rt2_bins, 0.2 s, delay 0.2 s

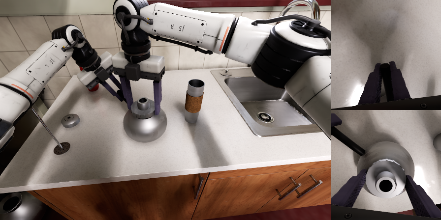R 535 -16 101, 0 0 -100, -45 -89 0, 82. L 679 63 55, 17 -38 -91, 41 -81 42, 18. Base. Camera 153 -16 416, 74 -14 -66, -18 -98 0

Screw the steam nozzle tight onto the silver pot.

0 128 128 128 128 128 49 102 128 128 128 128 128 128 255 128 128 128
